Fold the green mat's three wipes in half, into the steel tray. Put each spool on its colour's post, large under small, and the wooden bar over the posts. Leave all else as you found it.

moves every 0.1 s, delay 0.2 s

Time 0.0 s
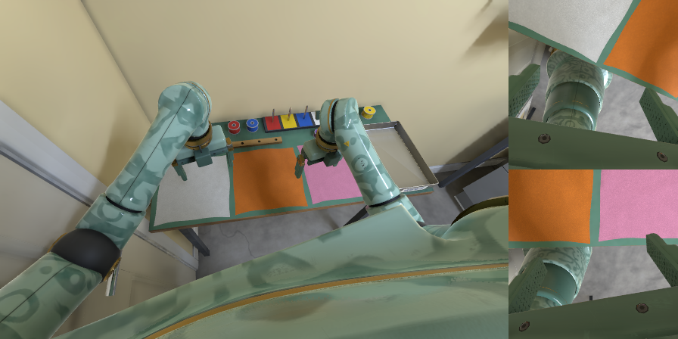C559 R540649337500600500594501535110e570613274 L465629325500600500594500534110e430597266 E480559

hold
E490500
E465499
E431498
E400496
E383496
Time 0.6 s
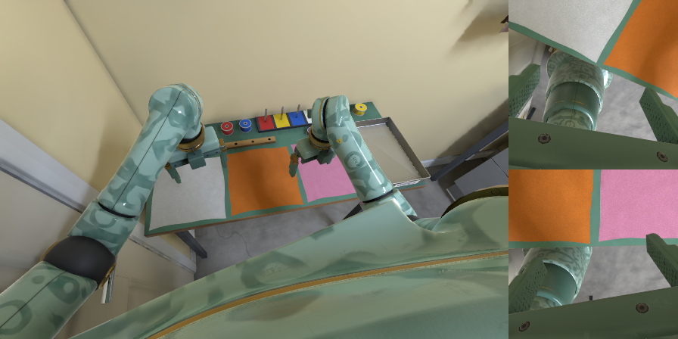C559 R528649342500600500589501545110e565613283 L454629321500600500590500545110e426597259 E474558

E383496
E403497
E436498
hold
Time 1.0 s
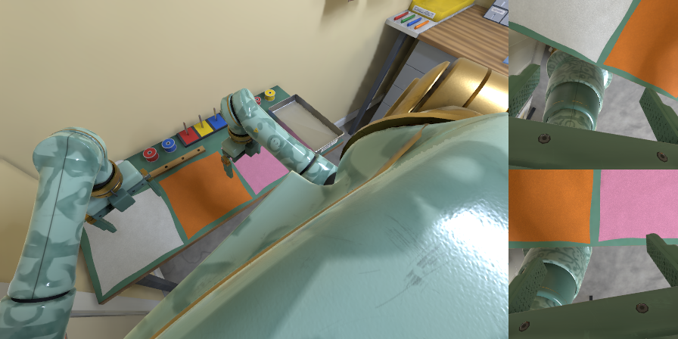C558 R480649345500600500563501578110e538613307 L422630296500600500563500577110e422597228 E449558

hold
hold
hold
hold
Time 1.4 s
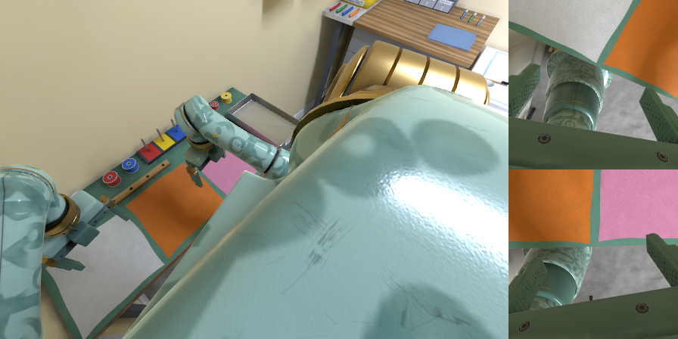C557 R462649341500600499549501587110e525613313 L412630283500600500550500587110e424597216 E440557

hold
E502500
E516500
E544500
E579500
E606500
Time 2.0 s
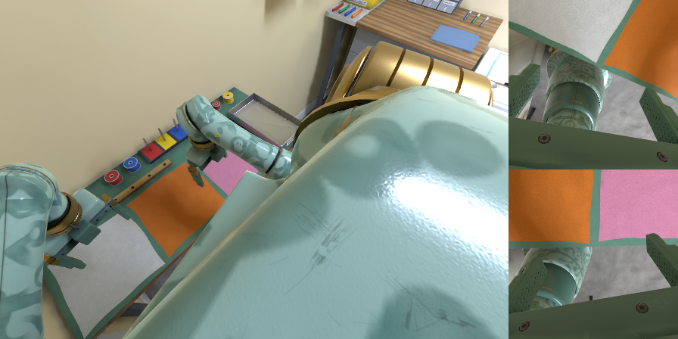C557 R465649342500600499551501586110e528613312 L414630286500600500552500585110e423597218 E441557

E619500
E612500
E588500
hold
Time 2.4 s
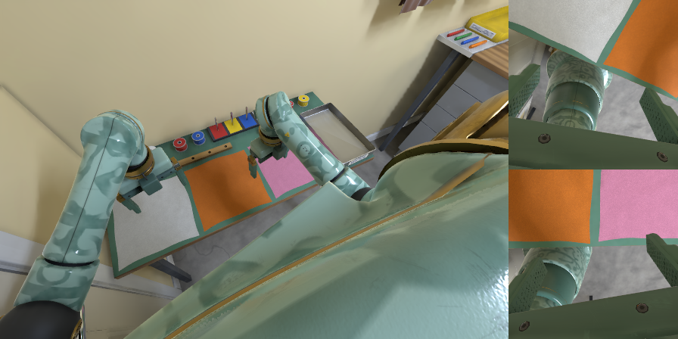C557 R513649345500600500582501557110e558613291 L443630315500600500583500556110e423597249 E466557

hold
hold
hold
hold
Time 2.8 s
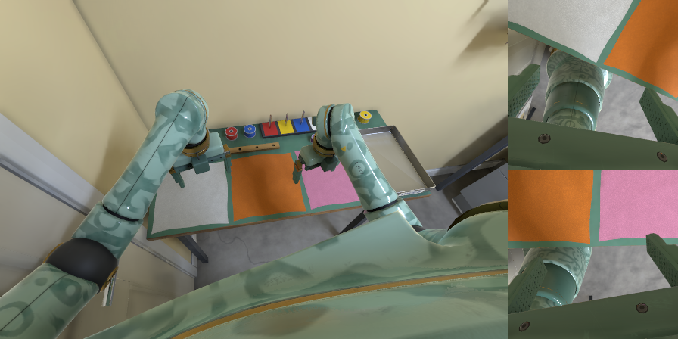C557 R539649337500600500593501536110e570613275 L464630325500600500594500535110e429597265 E479557

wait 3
B499498501
B498494502
B498491503
B497487505
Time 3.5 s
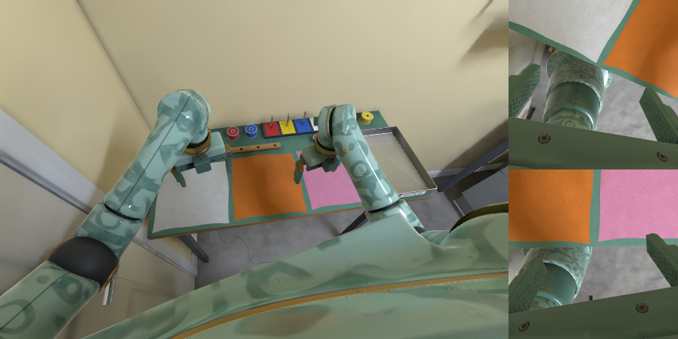C558 R540649337500600500594500535110e570613275 L464630325500600500594500535110e430597266 E480557

B496484506
B495480507
B494477508
B493474510
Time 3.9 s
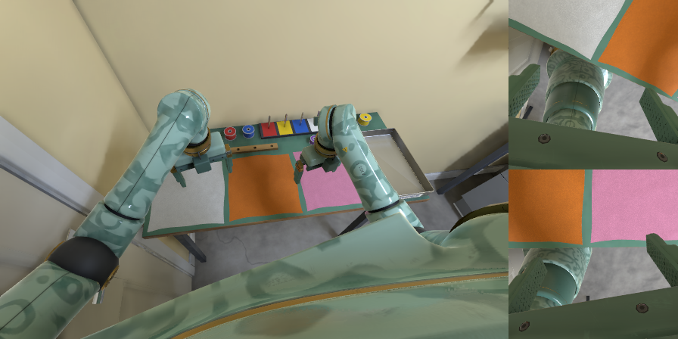C557 R540649337500600500594500535110e570613275 L464630325500600500594500535110e430597266 E480557

R501500500 B492471511
B491468512
B491466513
B490463514
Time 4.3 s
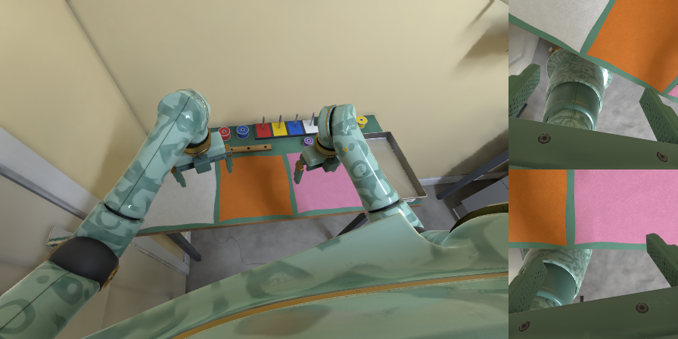C557 R540649337500600500594500535110e569613274 L464630325500600500594500535110e428597266 E480557

B490461514
B489458515
B489457516
B488455517
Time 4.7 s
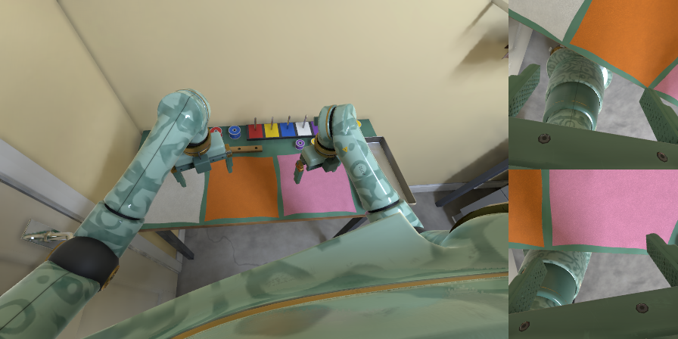C557 R540649337500600500594500535110e570613275 L464630325500600500594500535110e430597266 E480557

B488454517
B488452518
B488451518
B488452518
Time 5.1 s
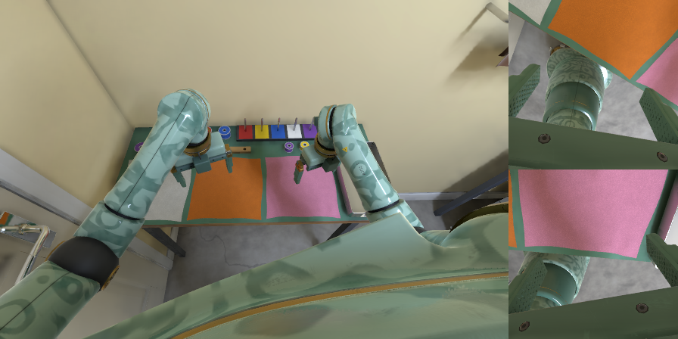C557 R540649337500600500594500535110e568613274 L464630325500600500594500535110e427597266 E480557

B487452518
L499499499 B487451518
B488452518
B488452518
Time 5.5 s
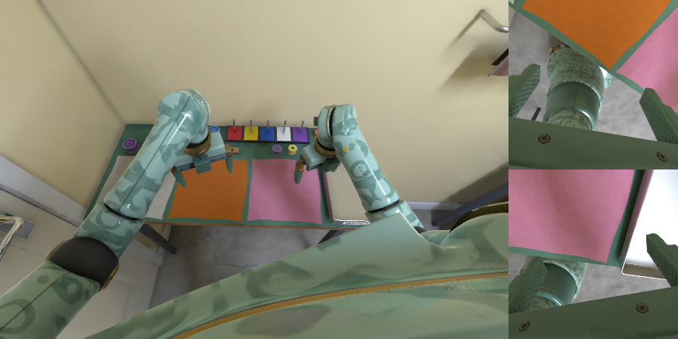C557 R540649337500600500594501535110e570613275 L464630325500600500594500535110e430597266 E480557

B488453517
B488454517
B488455517
B488457516
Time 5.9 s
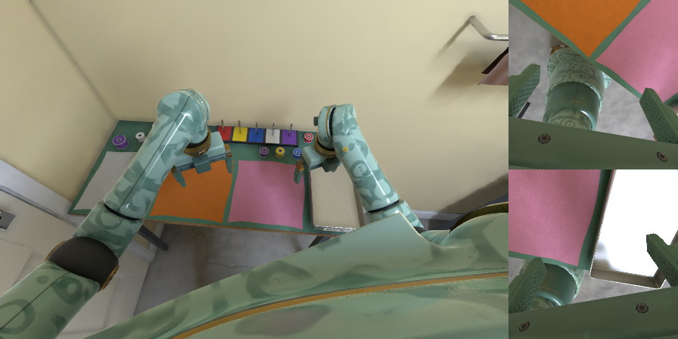C558 R540649337500600500594501535110e570613275 L464630325500600500594500535110e430597266 E480557

B489459515
B490461514
B491463513
B491466512
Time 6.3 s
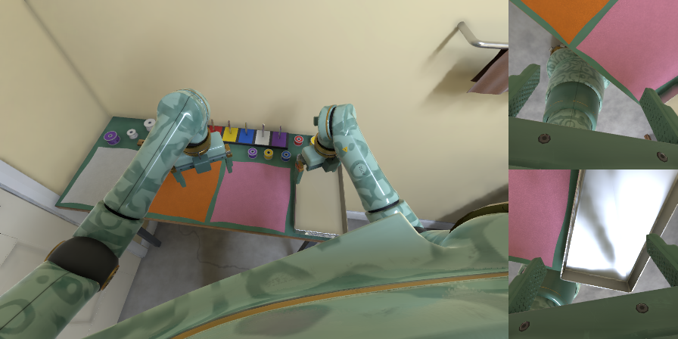C557 R540649337500600500594501535110e568613274 L464630325499600500594500535110e427597266 E480557

B491468512
B492472511
B493474510
B494478508
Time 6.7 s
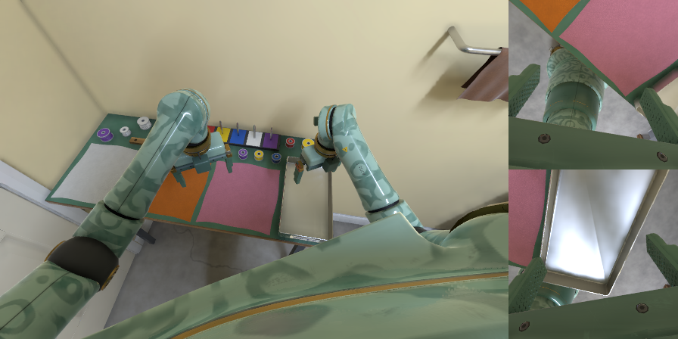C557 R540649337499600500594501535110e568613274 L464630325499600500594501535110e428597266 E480557

B495481507
B496485506
B497488505
B498491503
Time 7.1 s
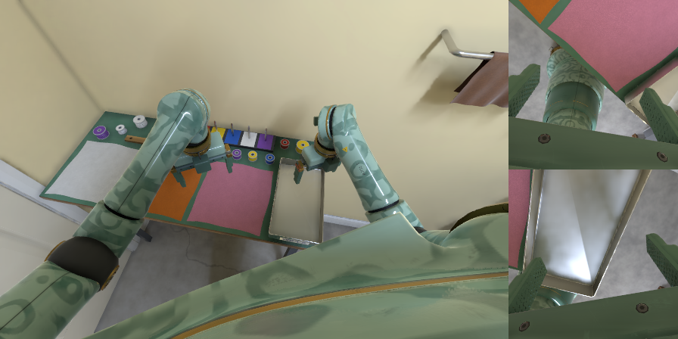C558 R539649337499600500594501535110e570613275 L464630325499600500594501535110e429597266 E480557

hold
hold
hold
R498499500500498500500
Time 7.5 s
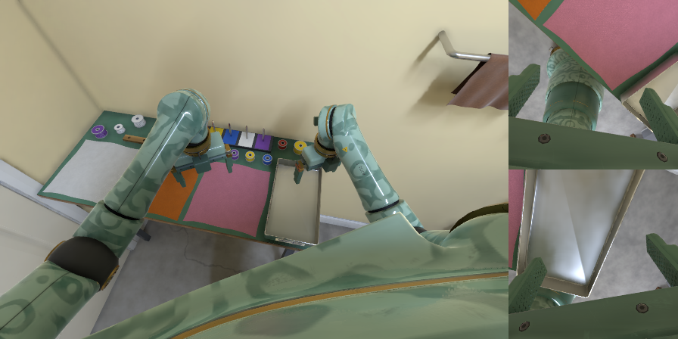C558 R539649337499600500594501535110e569613275 L464630325499600500594501535110e429597266 E480557

R498499501500496500500 L501500499500501500500e495497502
R497499502500495500500 Le492496503
R495498502500494500496 L500500499500502500496
R493498502500492500500 L499501499e493497502
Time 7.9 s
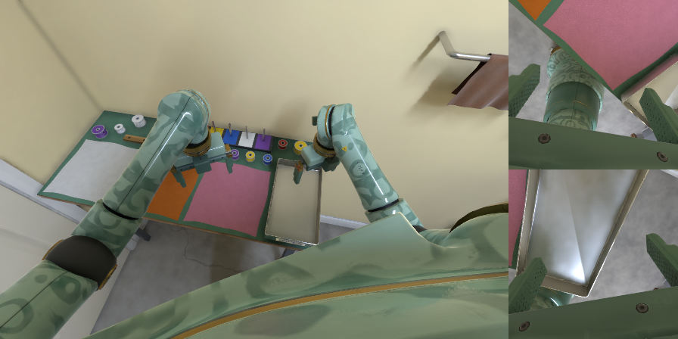C557 R539649338500600500592501539110e570613275 L464630325499600500594501534110e429597266 E480557

R493497503500490500497 L500501499500502500500e492496503
R493497504500488500500 L501501499500503500500e493496503
R491497504500487500497 L501501499500503500495e494497502
R490497505500486500500 L501501499500503500500
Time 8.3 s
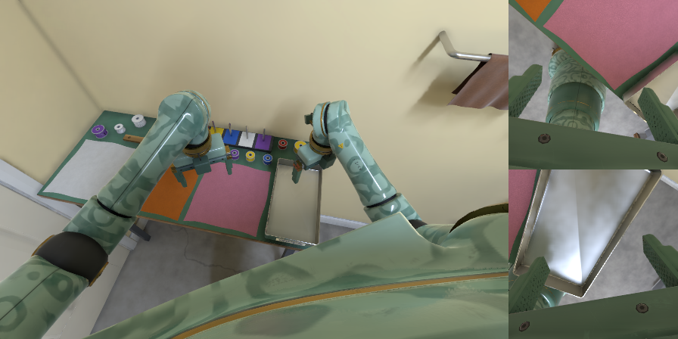C557 R536648339500600500587500550103e570612278 L464630324499600500595501531106e426595267 E480557

R489496505500485500497 L500501498500503500496
R488496506500484500500 L501501498500504499500
R487496506500483500497 L501502498500504500497
R487496506500482501500 L501502498500504500500
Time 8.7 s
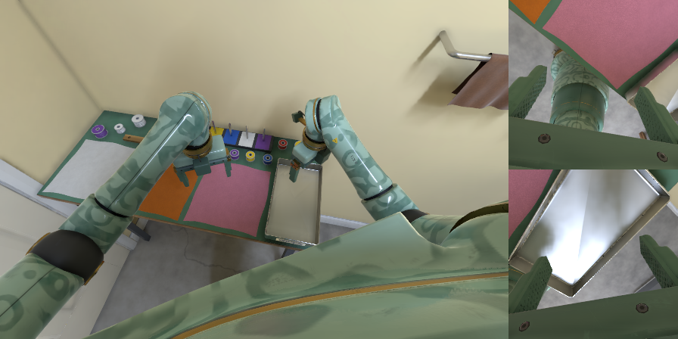C557 R531646341500600499572500570097e570610284 L465631324500600500597500526097e424595267 E480557

R487496505500482501496 L501502498500504500497
R487496506501483500500 L501502498500504500500
R487496506501483500497 L501502498500503500497
R487496506500482500500e492496510 L501501498500504500500
